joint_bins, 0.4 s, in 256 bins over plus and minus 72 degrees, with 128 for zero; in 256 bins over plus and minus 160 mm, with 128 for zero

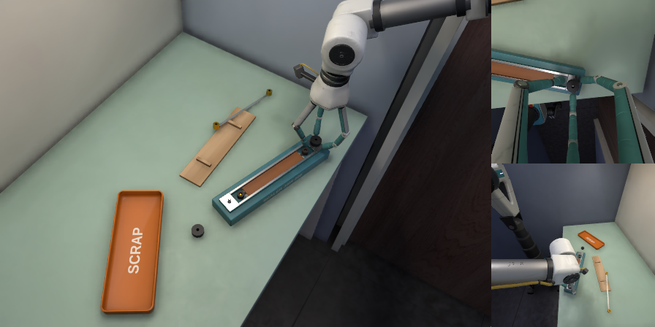R joints 83 81 -110 96 -94 63 -36, 406 -463 58, 0 0 -100, -61 -79 0, 37, tips 0 -25 199, 22 12 200, -22 12 199. Torso joints 421. Base. Camera 250 208 881, 26 -51 -82, -86 -51 5

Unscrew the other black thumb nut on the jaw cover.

129 128 127 128 127 128 217 55 128 128 128 128 128 128 128 128 128 128 128 128 128
